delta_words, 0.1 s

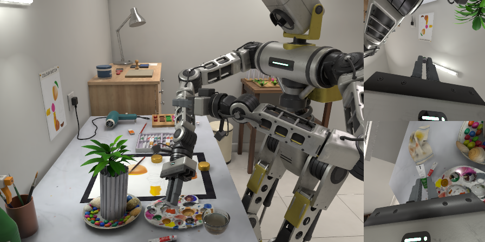R -29 486 689, -19 60 -78, -64 52 56, 14. L -9 232 811, -79 10 60, -61 -17 -78, 11. Base. Camera 572, 0 34 94, 100 0 0

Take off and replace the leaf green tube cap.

R left 1 down 28 away 1 tipaway 0 close 2 L right 0 close 3 B500500500
